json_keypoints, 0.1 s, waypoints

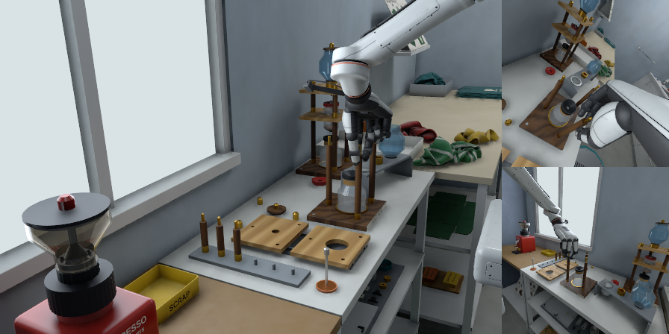R 516 -102 207, -1 0 -100, 0 -100 0, 23, tips 21 45 177, 34 88 179, 9 88 178, -14 57 94, -30 56 84. Base. Camera 121 1099 593, 50 -81 -31, -86 -51 -5
{"arm": {"points": [516.3, -102.1, 327.5, 515.6, -80.8, 207.5, 515.5, -123.3, 207.5], "thumb": [20.8, 44.5, 176.8], "index": [34.2, 88.5, 178.6], "middle": [9.0, 88.2, 178.2], "ring": [-13.9, 57.1, 93.5], "little": [-30.2, 55.7, 84.2]}, "base": [0.0, 0.0, 0.000]}

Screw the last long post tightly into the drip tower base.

{"arm": {"points": [513.8, -102.8, 327.9, 505.3, -83.7, 207.8, 523.0, -122.1, 207.9], "thumb": [21.0, 43.9, 176.8], "index": [34.1, 88.8, 178.6], "middle": [8.8, 88.5, 178.1], "ring": [-14.0, 57.2, 93.8], "little": [-30.3, 56.2, 83.7]}, "base": [-0.3, -0.3, 0.000]}
